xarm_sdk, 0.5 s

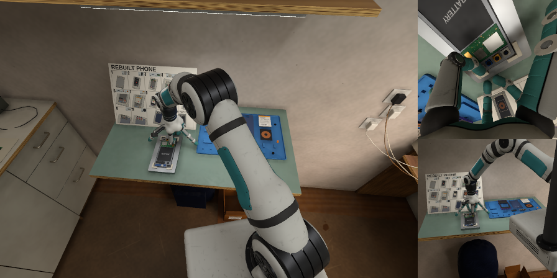R 654 231 21, 4 -1 -100, 96 -27 4, 22, tips 0 -19 132, 113 -36 129, 11 15 133, -11 16 133, -111 -36 131. Base. Camera 16 176 817, 60 -11 -80, -17 -99 0
arm.set_servo_cartesian([653.8, 230.9, 21.3, 177.8, 0.2, 74.3])
arm.set_gripper_position(119)
arm.move_thumb(0.0, -18.6, 131.9)
arm.move_index(112.9, -36.3, 128.8)
arm.move_middle(11.1, 15.1, 132.7)
arm.move_ring(-11.5, 16.4, 133.0)
arm.move_little(-111.3, -36.4, 130.6)
base.move(0.0, 0.0, 0.0)

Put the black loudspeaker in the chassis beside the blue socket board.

arm.set_servo_cartesian([653.6, 229.2, 32.4, 177.8, 0.3, 74.3])
arm.set_gripper_position(123)
arm.move_thumb(0.0, -19.3, 132.7)
arm.move_index(113.0, -36.2, 128.7)
arm.move_middle(11.3, 14.9, 132.7)
arm.move_ring(-11.3, 16.1, 132.8)
arm.move_little(-112.8, -36.5, 128.2)
base.move(0.2, 0.0, 0.0)
